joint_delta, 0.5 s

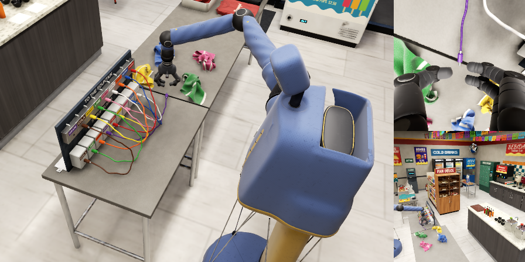R joints 104 59 -125 83 -69 3 97, 785 -643 107, 2 -10 -99, 96 29 -1, 26, tips 0 -25 159, 15 23 160, -15 23 160. Torso joints 762. Base. Camera 150 1082 1547, 16 -69 -71, -95 -30 8

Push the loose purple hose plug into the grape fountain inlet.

R492500503503506486504499t500500500i500500500m500501500 B500500500
